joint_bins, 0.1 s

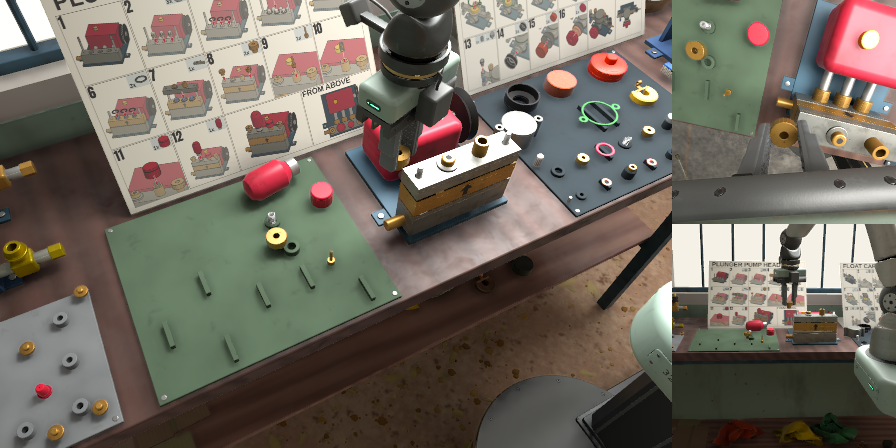R joints 49 19 -5 112 2 49 -165, 309 -365 151, 0 0 -100, -94 -33 0, 26. Torso joints 530. Camera 587 5 621, -28 -53 -80, -89 45 1

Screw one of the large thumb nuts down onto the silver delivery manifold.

144 126 145 131 121 127 123 41 128
